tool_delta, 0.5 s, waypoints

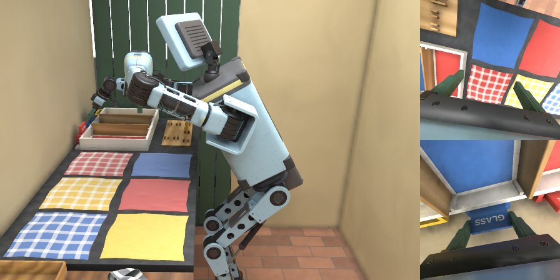R -623 672 2057, -54 84 -1, 2 0 -100, 79. L -284 503 1679, 0 100 0, 1 0 -100, 110. Base. Camera 1569, 1 36 93, 100 -3 0

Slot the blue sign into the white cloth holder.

R507500510500500500490 L500500500 B500500500
